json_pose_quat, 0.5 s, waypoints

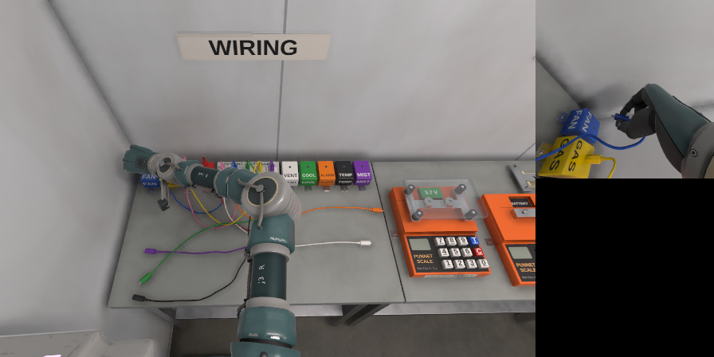R 683 196 130, 64 25 -73, -2 95 31, 2, tips 17 34 124, 16 58 125, 7 45 62, -10 43 55, -22 42 51. Base. Camera 114 -176 910, 54 -2 -84, -2 -100 1
{"arm": {"position": [0.683, 0.196, 0.130], "rotation": [0.339, 0.041, 0.928, 0.149], "gripper": 0.002, "thumb": [0.017, 0.034, 0.124], "index": [0.016, 0.058, 0.125], "middle": [0.007, 0.045, 0.062], "ring": [-0.010, 0.043, 0.055], "little": [-0.022, 0.042, 0.051]}, "base": [0.000, 0.000, 0.000]}

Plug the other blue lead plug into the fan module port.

{"arm": {"position": [0.707, 0.197, 0.110], "rotation": [0.409, -0.136, 0.897, 0.100], "gripper": 0.000, "thumb": [0.018, 0.047, 0.120], "index": [0.017, 0.045, 0.121], "middle": [0.007, 0.045, 0.063], "ring": [-0.010, 0.044, 0.055], "little": [-0.021, 0.041, 0.051]}, "base": [0.000, 0.000, -0.001]}
